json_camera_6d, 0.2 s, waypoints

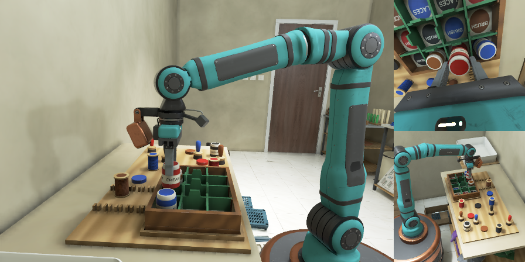R -70 97 649, -3 98 21, -4 21 -98, 49. Camera 366, 3 -98 -21
{"arm": {"position": [-0.070, 0.097, 0.649], "rotation": [0.999, 0.036, -0.029, -0.036, 0.206, -0.978], "gripper": 0.049}}

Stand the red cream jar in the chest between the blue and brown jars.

{"arm": {"position": [-0.071, 0.113, 0.653], "rotation": [0.999, 0.036, -0.029, -0.036, 0.205, -0.978], "gripper": 0.043}}
